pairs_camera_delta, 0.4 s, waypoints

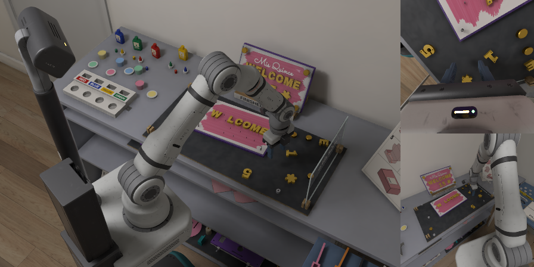R 282 64 1815, 4 66 75, 79 -48 38, 52. Base. Camera 1487, -5 -67 -74

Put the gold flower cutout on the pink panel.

position x=+47 y=+65 z=-39 rotation rx=-0.3 ry=+6.4 rz=+6.7 | base forward=+0 left=+0 turn_left=+0.0
